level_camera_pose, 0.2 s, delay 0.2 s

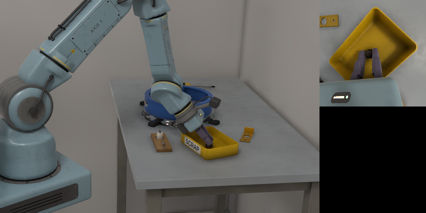R 159 581 1409, 64 76 -11, -16 -1 -99, 17. Camera 609, 1 32 95, 100 -3 0
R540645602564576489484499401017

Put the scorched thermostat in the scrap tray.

R540645602564576489484499401030
